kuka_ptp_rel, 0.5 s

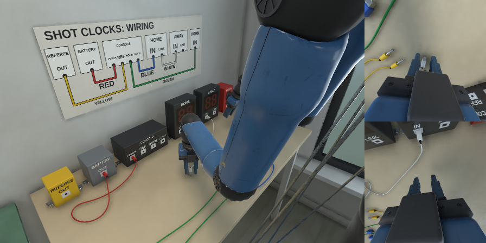R joints 24 9 91 9 -81 -24, 541 -384 114, 37 0 -93, 0 -100 0, 31. L joints -28 8 83 0 -91 163, 438 25 43, 0 0 -100, 71 71 0, 28. Torso joints 787. Base. Camera -5 495 640, 63 -60 -49, -70 -71 -3

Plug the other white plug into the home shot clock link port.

L: PTP_REL {A1 0.11, A2 0.77, A3 -5.27, A4 -0.01, A5 4.41, A6 -1.22}
